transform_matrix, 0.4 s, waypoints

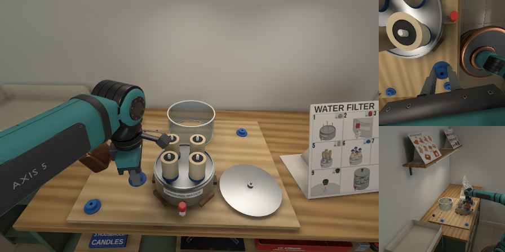R 428 -270 145, 0 0 -100, -99 11 0, 27. Camera 65 -326 573, 77 -19 -61, -23 -97 1
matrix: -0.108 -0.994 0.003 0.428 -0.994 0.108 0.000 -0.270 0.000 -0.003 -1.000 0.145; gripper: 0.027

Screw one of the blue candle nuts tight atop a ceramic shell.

matrix: 0.429 -0.904 -0.004 0.444 -0.904 -0.429 -0.002 -0.342 0.000 0.004 -1.000 0.217; gripper: 0.017
